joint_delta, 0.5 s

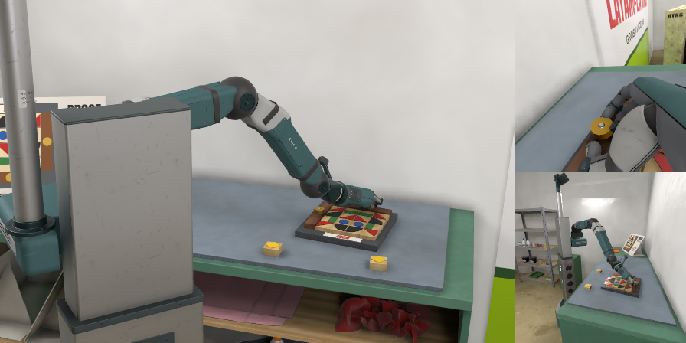R joints 84 76 66 -23 66, 178 -781 49, 61 -52 -60, -65 -76 -1, 22, tips 16 22 107, 16 74 108, 6 44 75. Torso joints 709. Base. Camera -1351 438 821, 82 -47 -33, -49 -87 2

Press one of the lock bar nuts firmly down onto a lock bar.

R500478506513495499t500501500i500497499m500500500 B500500502
